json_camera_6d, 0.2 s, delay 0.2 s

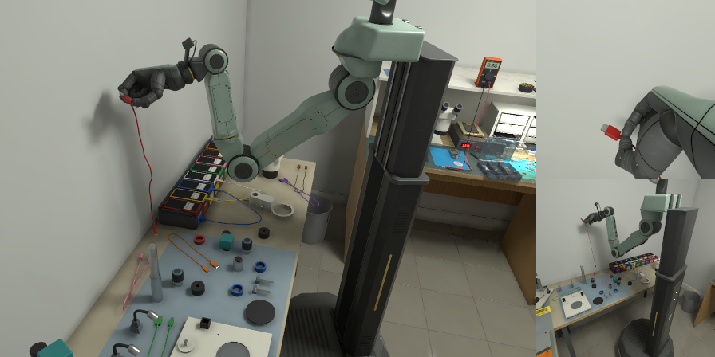R -359 -189 1041, -41 81 -42, -90 -27 34, 0, tips 22 45 129, 25 62 131, 8 53 80, -13 50 71. Base. Camera 1745, 6 -85 -52
{"arm": {"position": [-0.359, -0.189, 1.041], "rotation": [-0.160, -0.521, -0.838, -0.899, -0.275, 0.342], "gripper": 0.000, "thumb": [0.022, 0.045, 0.129], "index": [0.025, 0.062, 0.131], "middle": [0.008, 0.053, 0.080], "ring": [-0.013, 0.050, 0.071]}, "base": [0.000, 0.000, 0.000]}

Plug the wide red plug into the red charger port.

{"arm": {"position": [-0.359, -0.190, 1.041], "rotation": [-0.160, -0.521, -0.838, -0.899, -0.275, 0.342], "gripper": 0.000, "thumb": [0.023, 0.048, 0.127], "index": [0.026, 0.057, 0.129], "middle": [0.008, 0.053, 0.079], "ring": [-0.013, 0.050, 0.071]}, "base": [0.000, 0.000, 0.000]}
